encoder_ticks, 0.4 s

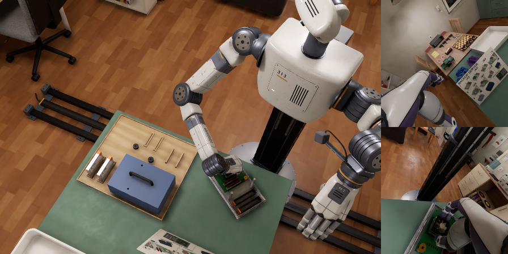R joints 34 25 -65 95 78 -96 -98, 323 -68 59, -2 -2 -100, -93 36 1, 41, tips 15 19 124, 24 75 126, 6 75 125, -10 41 60, -22 41 53. L joints 109 54 -66 104 82 -102 47, 522 259 603, 0 0 -100, -100 0 0, 96, tips 15 12 123, 21 -106 124, 4 -106 125, -13 -107 122, -28 -104 102. Torso joints 783. Base. Camera 954 171 1487, -42 -30 -86, -62 79 3
2435,2337,1303,3127,2937,956,932,41,15,19,124,24,75,126,6,75,125,-10,41,60,-22,41,53,3287,2661,1300,3227,2979,893,2579,96,15,12,123,21,-106,124,4,-106,125,-13,-107,122,-28,-104,102,783,0,0,2048

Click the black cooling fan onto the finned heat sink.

2405,2439,1412,3192,2983,1020,1072,32,15,27,124,24,73,126,6,75,125,-10,40,67,-22,39,59,3287,2661,1300,3228,2979,892,2580,96,15,12,123,21,-106,124,4,-106,125,-13,-107,122,-28,-104,102,783,0,0,2048
